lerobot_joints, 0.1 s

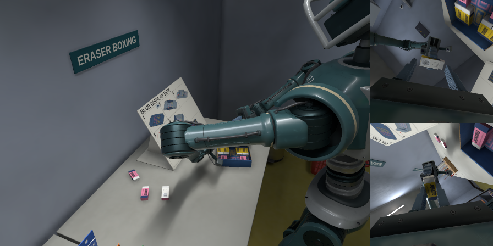R joints 71 43 -113 95 25 43 -24, 410 -13 163, 1 100 0, -50 1 -86, 25. L joints 80 41 -126 96 37 48 58, 409 24 164, 0 -100 0, 87 0 -50, 71. Torso joints 484. Base. Camera -110 785 728, 62 -61 -50, -71 -70 -3
{"right_j1.pos": 70.7, "right_j2.pos": 43.2, "right_j3.pos": -112.8, "right_j4.pos": 95.1, "right_j5.pos": 25.1, "right_j6.pos": 43.0, "right_j7.pos": -23.9, "right_grip.pos": 22, "left_j1.pos": 80.2, "left_j2.pos": 41.1, "left_j3.pos": -126.3, "left_j4.pos": 95.5, "left_j5.pos": 36.8, "left_j6.pos": 47.8, "left_j7.pos": 57.9, "left_grip.pos": 64, "t1.pos": 484.5, "forward.pos": 0.0, "left.pos": 0.0, "turn_left.pos": 0.0}

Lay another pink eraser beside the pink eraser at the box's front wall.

{"right_j1.pos": 72.6, "right_j2.pos": 44.4, "right_j3.pos": -113.9, "right_j4.pos": 95.5, "right_j5.pos": 29.0, "right_j6.pos": 39.6, "right_j7.pos": -16.4, "right_grip.pos": 20, "left_j1.pos": 80.9, "left_j2.pos": 46.2, "left_j3.pos": -125.0, "left_j4.pos": 96.9, "left_j5.pos": 35.0, "left_j6.pos": 43.5, "left_j7.pos": 59.7, "left_grip.pos": 64, "t1.pos": 484.2, "forward.pos": 0.0, "left.pos": -0.1, "turn_left.pos": 0.0}
